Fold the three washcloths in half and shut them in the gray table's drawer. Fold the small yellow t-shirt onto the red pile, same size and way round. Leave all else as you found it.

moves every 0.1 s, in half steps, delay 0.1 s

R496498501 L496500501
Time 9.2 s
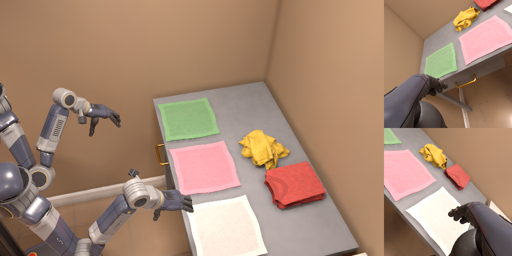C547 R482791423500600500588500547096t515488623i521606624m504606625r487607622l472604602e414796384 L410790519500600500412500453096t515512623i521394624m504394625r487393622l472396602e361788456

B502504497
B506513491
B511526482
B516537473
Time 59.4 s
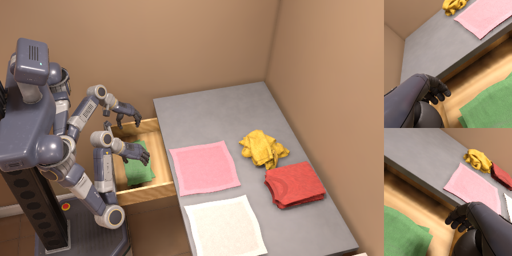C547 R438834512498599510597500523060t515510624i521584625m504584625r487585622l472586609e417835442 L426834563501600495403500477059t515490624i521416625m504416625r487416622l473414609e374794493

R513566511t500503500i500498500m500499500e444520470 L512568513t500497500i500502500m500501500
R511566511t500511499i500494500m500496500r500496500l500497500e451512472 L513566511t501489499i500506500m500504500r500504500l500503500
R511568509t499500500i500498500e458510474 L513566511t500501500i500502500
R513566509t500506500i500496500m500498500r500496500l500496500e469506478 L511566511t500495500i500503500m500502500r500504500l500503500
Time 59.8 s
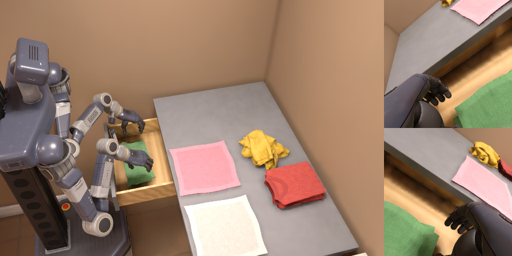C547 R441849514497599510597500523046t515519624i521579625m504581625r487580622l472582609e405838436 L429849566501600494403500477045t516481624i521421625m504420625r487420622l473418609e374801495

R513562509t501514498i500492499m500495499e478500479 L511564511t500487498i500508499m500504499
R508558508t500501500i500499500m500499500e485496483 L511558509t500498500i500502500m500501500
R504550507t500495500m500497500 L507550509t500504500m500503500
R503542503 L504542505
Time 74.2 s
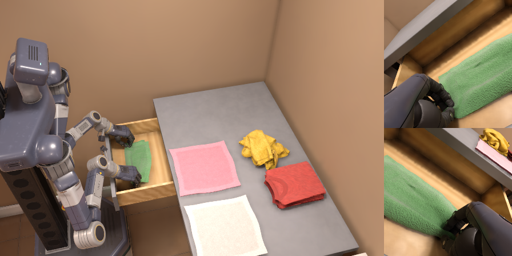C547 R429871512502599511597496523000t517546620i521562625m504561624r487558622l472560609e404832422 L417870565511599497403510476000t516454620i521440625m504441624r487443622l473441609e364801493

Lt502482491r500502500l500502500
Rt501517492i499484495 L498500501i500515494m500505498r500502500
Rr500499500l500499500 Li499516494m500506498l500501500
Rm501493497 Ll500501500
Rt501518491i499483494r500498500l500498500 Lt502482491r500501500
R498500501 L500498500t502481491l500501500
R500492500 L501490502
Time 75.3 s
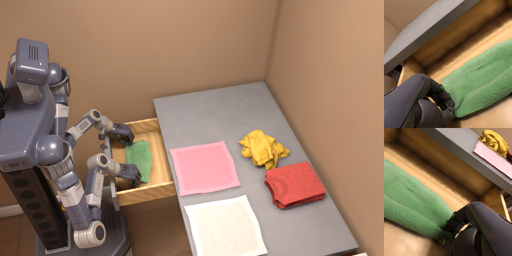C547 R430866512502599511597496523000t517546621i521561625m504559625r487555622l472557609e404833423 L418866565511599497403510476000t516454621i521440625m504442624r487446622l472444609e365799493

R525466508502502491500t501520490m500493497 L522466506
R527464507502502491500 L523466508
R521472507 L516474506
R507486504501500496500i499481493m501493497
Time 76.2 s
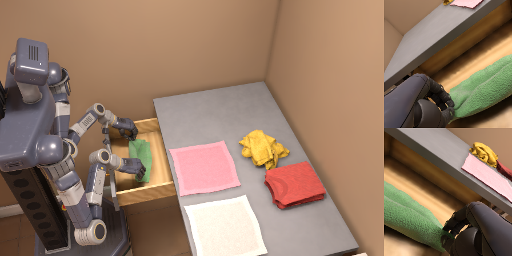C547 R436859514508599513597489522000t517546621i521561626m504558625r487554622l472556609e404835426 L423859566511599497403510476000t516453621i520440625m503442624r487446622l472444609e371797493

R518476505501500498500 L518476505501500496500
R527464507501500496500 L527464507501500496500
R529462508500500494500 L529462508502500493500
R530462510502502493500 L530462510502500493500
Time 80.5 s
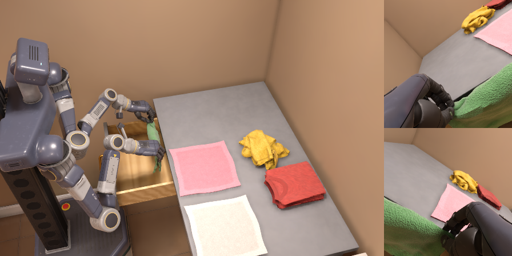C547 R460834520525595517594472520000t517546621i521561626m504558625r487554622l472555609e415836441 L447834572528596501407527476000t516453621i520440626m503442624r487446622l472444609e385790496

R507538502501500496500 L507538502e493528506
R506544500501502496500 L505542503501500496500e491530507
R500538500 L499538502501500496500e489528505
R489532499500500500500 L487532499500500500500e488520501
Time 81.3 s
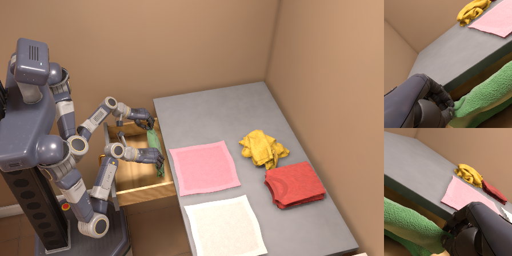C547 R457847519523596516594474520000t517546621i521561626m504558625r487554622l472555609e402840437 L444847571526597501406526476000t516453621i520440626m503442624r487446622l472444609e380797496

R462524492497498513500 L462526492497502511500e493498498
R462526492496498514500i499481493 L462528492497502513500e495498497
R464528491496498514500 L465528493497500513500
R467530493497498511500t501521489 L467528493497500511500
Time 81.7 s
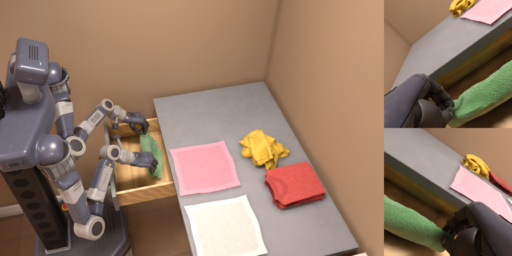C547 R448853517514598514596484521000t517546621i521561626m504558625r487554622l472555609e399840434 L436853569517599499404516476000t516453621i520440626m503442624r487446622l472444609e378797495

R469528492498500509500 L469528494497500511500
R471528494498500509500r500499500 L469528494498500509500
R471528494496500509500 L471528494498502509500
R471528494496498509500 L472528495498502509500
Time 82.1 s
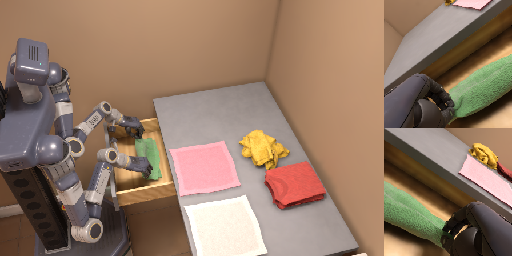C547 R442860516506599513597491522000t518546621i521561626m504558625r487553622l472555609e399838430 L429860568510599497403509476000t516453621i520440625m503442624r487446622l472444609e376798495

R474526495498498509500 L474526495496500509500
R484514496 L482514497
R494504500499500502500 L494504500
hold
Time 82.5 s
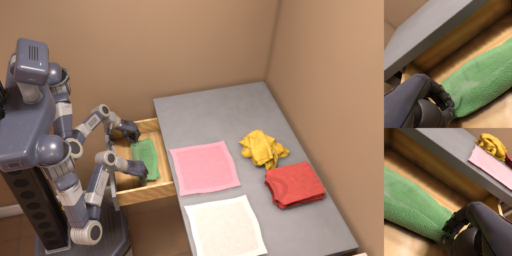C547 R438864514502599511597496523000t518545621i521561626m504558625r487553622l472555609e399837428 L425864567505600496403504476000t516453621i520440625m503442624r487446622l472444609e375799495

hold
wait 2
R498498501
R498496501 L500498500
hold
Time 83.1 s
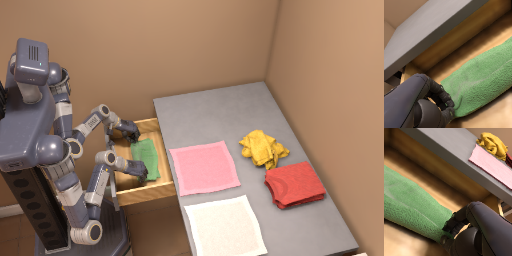C547 R438864514501599511597496523000t518545621i521561626m504558625r487553622l472555609e399838428 L425864567505600496403503476000t516453621i520440625m503442624r487446622l472444609e375799495

hold
hold
R496504501 L490504501501500502500
R494508502 L481506499499500504500
R495508504 L477508500499500504500
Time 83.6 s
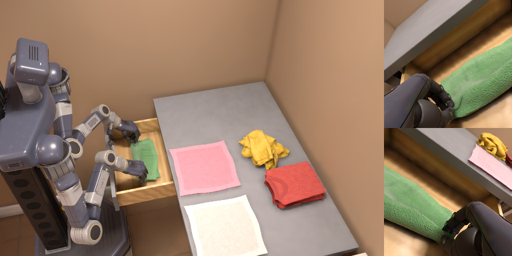C547 R437865515501599511597497523000t518545621i521561626m504558625r487553622l472555609e399837428 L424865567504600496403502476000t516453621i520440625m503442624r487446622l472444609e375799495

R495508504 L477508500499500504500
R492508502501500502500 L481510499499502504500
R494508502499500504500 L483510499499502504500
R496510501 L485510498499500504500
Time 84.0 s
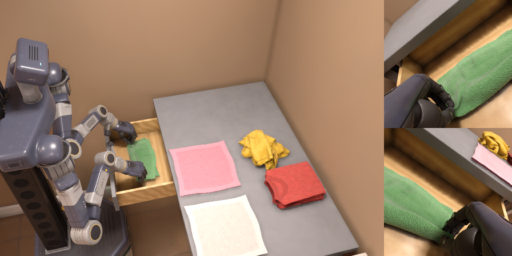C547 R436867515500599511597498523000t518545621i521561626m504558625r487553622l472555609e399837428 L420867566500600495403499477000t516453621i520440625m503442624r487446622l472444609e373800495

R494510502499500502500 L485510500499500504500
R496504501499500502500 L489506499499500502500
hold
R498500501i499481493 L498500501
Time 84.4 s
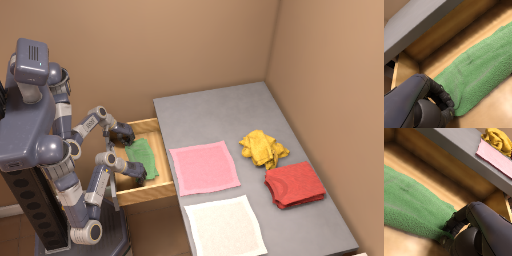C547 R436868515498599510597500523000t518545621i521561626m504558625r487553622l472555609e399838428 L417869566498600494403497477000t516453621i520440625m503442624r487446622l472444609e373800494

hold
Rl500499500
Li500518493
Rt500515493i498485494m500494497r500501500l500501500 Lt502487494i500514495m501505498r500499500l500499500
Rt498499500i499494498m500500499r500506500l500506500 Lt500503500i501505498m501499500r500494500l500494500
Rt497488502i499501499m499504500r500508500l501507500 Lt499513503i501499500m501496501r500492500l500492500
Rt497486503i499501499r500508500l501507500 Lt499515503i500498500m500495501r500493500
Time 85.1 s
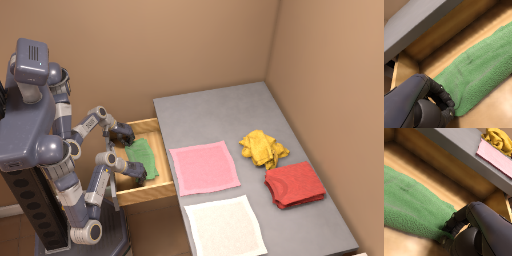C547 R435868515498599510597500523001t517544622i522561626m504558625r487556622l472558609e399838428 L417869566498600494403497477000t516455621i521441625m504442624r487443622l472441609e373800495

Rt497486502i499502499m500504500r500505500l500505500 Lt499515503i500496500r500496500l500496500
Rt499493501i500502500m500501500l500503500 Lt500506501i500498500
Rt500499500 Lt500501500
Rt501498500i500504500m500503500r500504500l500504500 Lt500502500i500496500m500497500r500496500l500496500
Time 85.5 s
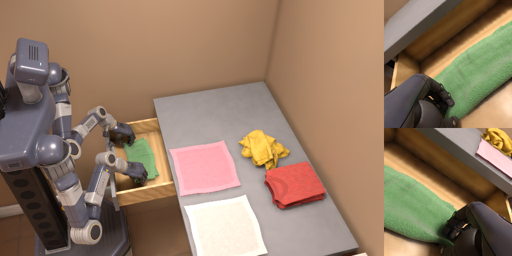C547 R435868515498599510597500523018t514530624i521562625m504562625r487562622l472564609e399838428 L417869566498600494403497477017t515470624i521438625m504438625r487438622l472436609e373800495

hold
Rt500498500 Li500497500
hold
Rt500496500i500504500m500504500r500504500l500504500 Lt500504500i500496500m500496500r500496500l500496500
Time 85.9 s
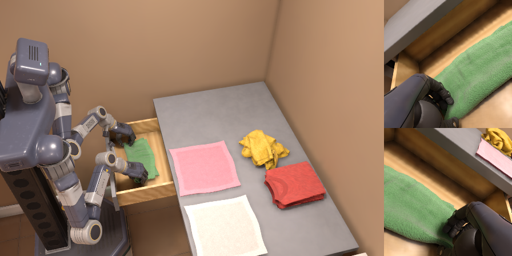C547 R435868515498599510597500523022t515528624i521566625m504565625r487566622l472568609e399838428 L417869566498600494403497477022t515472624i521435625m504435625r487434622l472432609e373800495

hold
hold
hold
R498496501 L499496502
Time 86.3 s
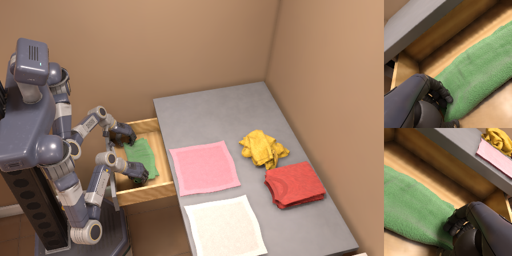C547 R435868515498599510597500523030t515525624i521569625m504569625r487569622l472571609e399838428 L417869566498600494403497477029t515475624i521431625m504431625r487430622l472429609e373800495

R498480501 L501482502
R501464502 L502464501e513478496
R502458501 L504456501
R504456501 L507454502
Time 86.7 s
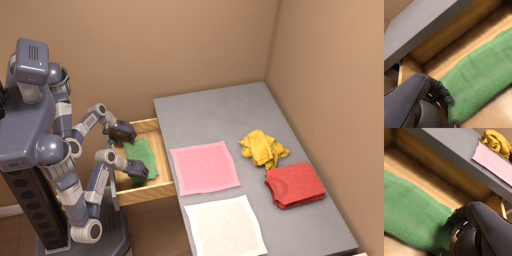C547 R436862515498599510597500523030t515524624i521570625m504569625r487570622l472571609e398839431 L418862566498600494403497477029t515475624i521431625m504431625r487430622l472428609e375796494

R510446497 L515446500
R515436494 L526438495499500498500
R518432491 L531434493e519452493
R518434491 L531432493501500498500e515448494
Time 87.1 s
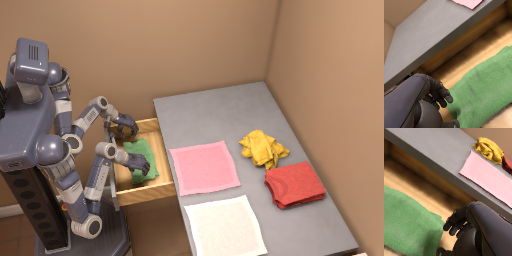C547 R439849514498599510597500523030t515524624i521570625m504569625r487570622l472571609e397842440 L423849565499600494403497477029t515475624i521431625m504431625r487430622l472428609e378788493

R520432490 L532430495e510450493
R522430490 L530432496501500496500e510452497
R521430492 L529432494
R517436493 L528436494
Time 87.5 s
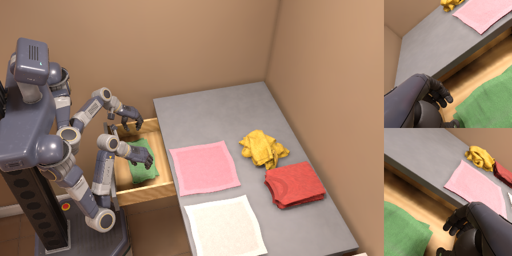C547 R444834512498599510597500523030t515524624i521570625m504569625r487570622l472571609e414837444 L431834564501600495403500477029t515475624i521431625m504431625r487430622l472428609e380777492

R509460495 L516460498
R502486499 L504488501
hold
hold
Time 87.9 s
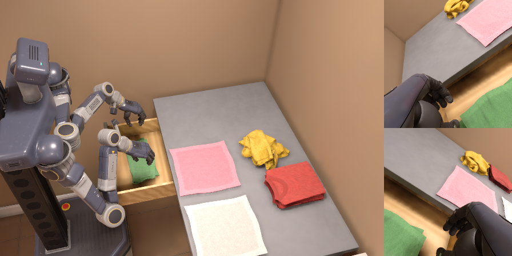C547 R445829511498599510597500523030t515524624i521570625m504569625r487570622l472571609e419834446 L433829564501600495403500477029t515475624i521431625m504431625r487430622l472428609e381774492

hold
hold
R507526509502500491500 L505528509501500489500
R514554519505502482500 L509556518505498480500
R517566522506504478500e403542479 L509566525506498478500
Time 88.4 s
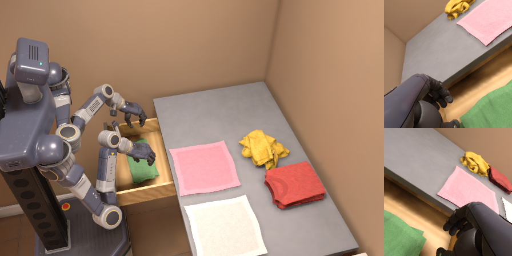C547 R447835513504599512597494522030t515524624i521570625m504569625r487570622l472571609e411838444 L435835565508600497403507476029t515475624i521431625m504431625r487430622l472428609e381781492

R517566522506502476500e400532482 L511564524506500478500
R515564525506502476500e417520479 L511564526506498476500
R516562527506502476500e456502469 L513564523504498476500e476576519
R515564525506502478500 L513566523504498476500e472572520
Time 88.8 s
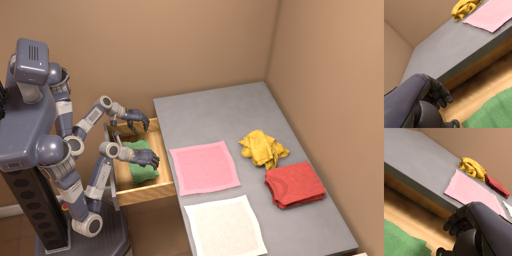C547 R452849518522596515595475520030t515524624i521570625m504569625r487570622l472571609e394843438 L438850571525597501406524476029t515475624i521431625m504431625r487430622l472428609e377799496

R517564522505502480500 L515564523504498478500
R526554518503500489500 L519552517504498486500
R535542515501500496500 L528538511
R541536511 L531534508
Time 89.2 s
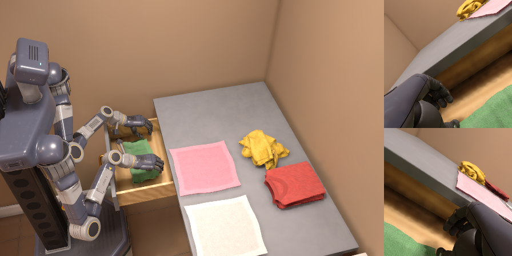C547 R459861523531593517592466519030t515524624i521570625m504569625r487570622l472571609e395841435 L443862575534594504409534476029t515475624i521431625m504431625r487430622l472428609e374810500

R540534510 L529532508
R524526506 L518528505
R505520503 L504522501
R498518501 L498518499
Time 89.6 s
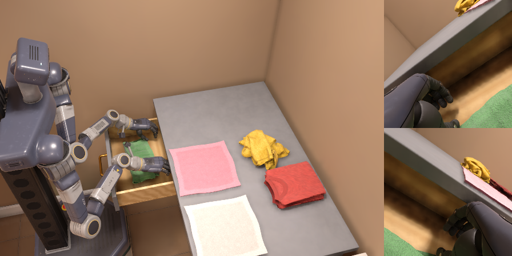C547 R464868524531594517592466519030t515524624i521570625m504569625r487570622l472571609e395842438 L447868576534594504409534476029t515475624i521431625m504431625r487430622l472428609e375814503

R498518499 L498516499
L498512501
L500508500
R501504502 Lt500503501
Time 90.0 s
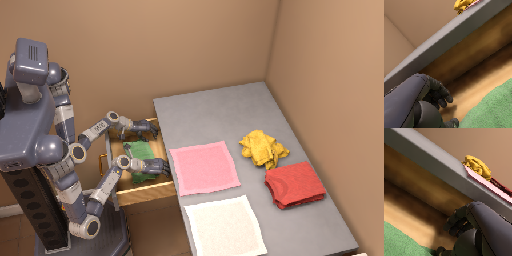C547 R464870524531593517592466518029t516526624i521570625m504569625r487570622l472571609e395842437 L447870576534594504409534476027t515473624i521431625m504431625r487430622l472428609e374815503

Lt500504501
Rt499498500
R499504498t499497501 L499506502t500505501
R498502494 L497506505t500506501
R498502492 L498506507
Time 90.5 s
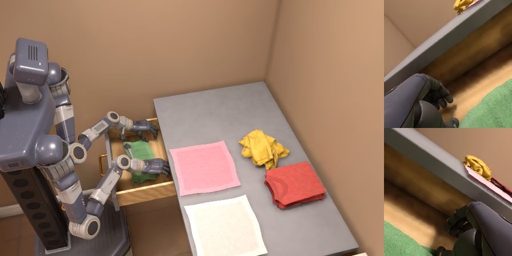C547 R464870524531593518592466518028t516526624i521570625m504569625r487570622l472571609e395842436 L447870576534594504409534476027t516473624i521431625m504431625r487430622l472428609e375815504

R500502492t498496501 L496506509t499507501
R499502490t497495501 L496506509t497507501
R498502492 L494506510
R498502492t496494500 L494504510t495508501e506504507
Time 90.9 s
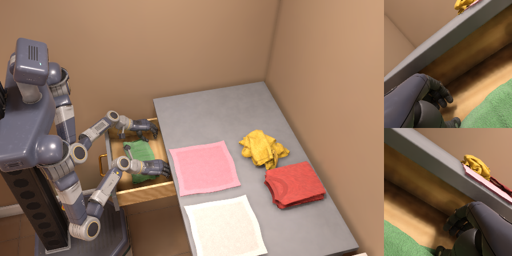C547 R464870522531593518592466518028t517527624i521570625m504569625r487570622l472571609e395841434 L447870577534594503409534476028t518474624i521431625m504431625r487430622l472428609e375816504

R498502492 L493504512500500500500t494508501e508504506
R497502490t495494500 L492504515t494508501
R498502492t495494501 L492504517t493508501
Rt495494501 L492504517t493509501
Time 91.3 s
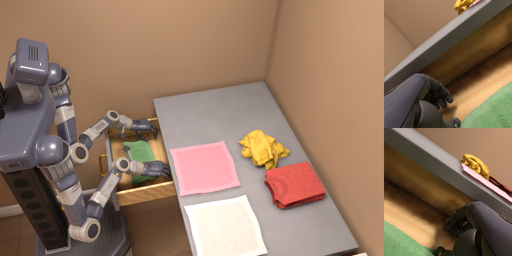C547 R464870520531593518592466518029t516525624i521570625m504569625r487570622l472571609e396840432 L447870577535594503409534477028t517474624i521431625m504431625r487430622l474428609e376816505

R499502498
L492506517l498499500
Lt494509501
R498500501 L492502517t493509501l497499500
R496486499t495495500 L490488515t493510501
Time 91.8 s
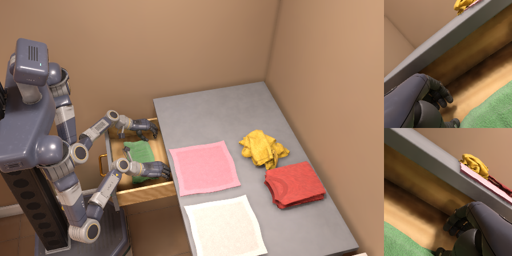C547 R464869519531593518592466518031t515524625i521570625m504569625r487570622l472571609e396840432 L447870578534594503409534477029t515475624i521431625m504431625r487430622l474428609e376816505

R489466499 L487468514l496499500
R474452495498498507500t499499500 L478452504498498507500
R459446489496498514500t503503500 L467442493496498514500t502497499
R456446485497498518500t504504500 L462442482492500517500t505493499l496500500
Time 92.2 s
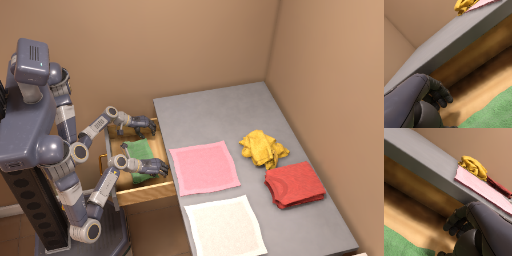C547 R459860518526595516594471519034t512520625i521570625m504569625r487570622l472571609e396840432 L443861577529596503407529477037t510483625i521431625m504431625r487430622l472427609e377811502

R460448484497498518500 L468444476492500517500t505493499
R474446489496498516500 L481444476494500516500l501501500e519444480
R487444491496498514500 L494444479496502514500e524442483
R492444494496498514500 L499444482497502513500
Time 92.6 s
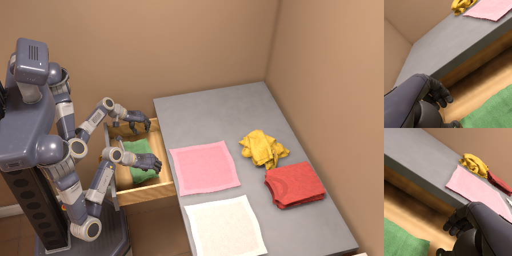C547 R453849515514598514596483521031t515523625i521570625m504569625r487570622l472571609e397841437 L438849572517599499404516476031t515476624i521431625m504431625r487430622l471428609e381799497

R494444493496500514500 L499442482497500513500l501500500
R494444493496500514500t500501500 L499442482496500514500
R494442493497498513500 L499444482496500514500
R495442495497498513500 L500444479497502513500
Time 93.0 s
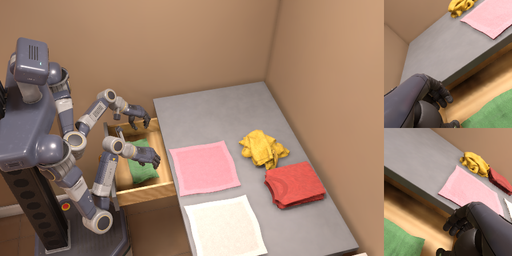C547 R451835513502599511597496523030t515524625i521570625m504569625r487570622l472571609e411838443 L438835567506600496403505476030t515476624i521431625m504431625r487430622l472428609e383787494

R495444495497500511500 L499446482497502511500e504448491
R495464497498500507500 L497468490498500507500e503464495
L498490499
hold
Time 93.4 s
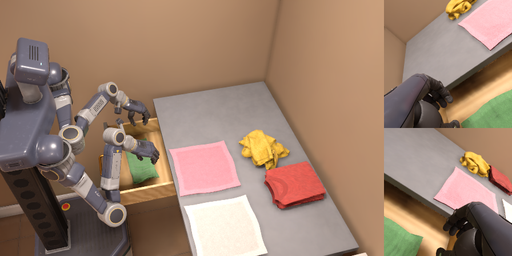C547 R450829512497599510597500523030t515524625i521570625m504569625r487570622l472571609e421833446 L438829565501600495403500476030t515476624i521431625m504431625r487430622l472428609e384779493

L498500501
hold
hold
R526496489 L526496489
R551492475m500501500r500501500l500501500e508490475 L551494475m500499500r500499500
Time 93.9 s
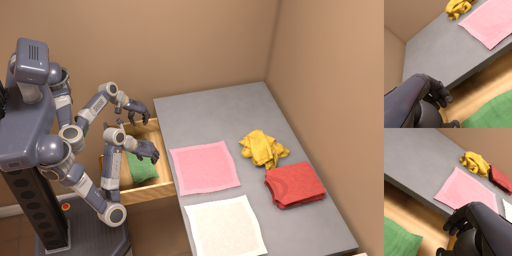C547 R452829512498599510597500523030t515524625i521570625m504569625r487570622l472571609e421833445 L440829564502600495403500476030t515476624i521431625m504431625r487430622l472428609e384779493

R562492470e509488473 L562492470
R562492470e508488477 L562492470
R563492472e507488479 L560492471500500500500
R561492473t500499499e509488481 L559492473i500499500l500499500
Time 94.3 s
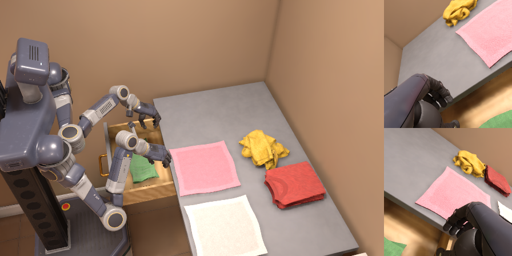C547 R467827505497599510597500523031t515524625i521570625m504570625r487570622l472572609e423830440 L454827557501600495403500477031t515476624i521431625m504430625r487429622l472428609e384777493

R560492471 L561492473
R560492471t500499500 L561494473
R561492473 L561494473
R559494473 L561496473e522496511
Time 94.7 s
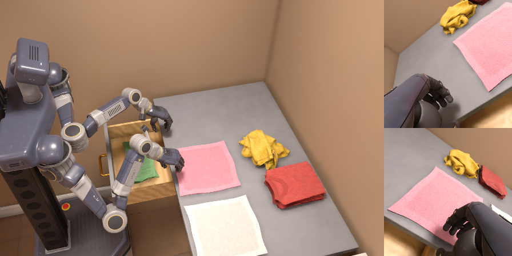C547 R481826498497599510597500523032t515523624i521570625m504570625r487571622l472572609e426826437 L468826551501600495403500476031t515476624i521430625m504430625r487429622l473427609e388777495

R559498473 L559500473
R559504475 L559502473
R560506477 L561506475
R559506475 L561508475
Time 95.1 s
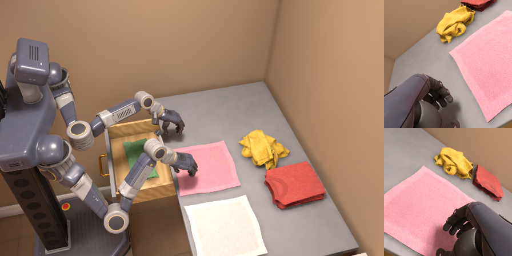C547 R494827492497599510597501523032t515523624i521570625m504570625r487571622l472572609e428823435 L482827544501600495403500476031t515476624i521430625m504430625r487429622l473427609e393778498

R558506476 L561508475e531506521
R558508476 L561506475e534504524
R560506477 L559506475e534506526
R558508478 L559508475e535504528
